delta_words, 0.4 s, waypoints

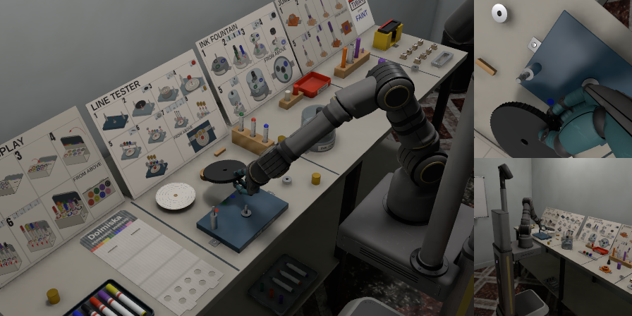R -8 972 1147, -63 25 74, 16 97 -19, 4, tips 14 33 102, 19 50 104, 4 50 104. Base. Camera 1920, 0 62 78, 100 1 0

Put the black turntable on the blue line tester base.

R right 60 down 12 near 75 tipaway 3 ccw 14 tipleft 3 close 4t502522489i498487495m500491496
